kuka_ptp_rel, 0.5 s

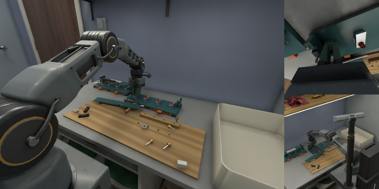R joints -8 60 54 0 66 21, 665 87 52, 0 0 -100, -23 -97 0, 11. Torso joints 438. Base. Camera 11 -287 377, 81 42 -41, 46 -89 1

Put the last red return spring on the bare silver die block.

PTP_REL {A1 0.00, A2 0.06, A3 -0.09, A4 0.00, A5 0.09, A6 -0.01}
GRIP(26.2)
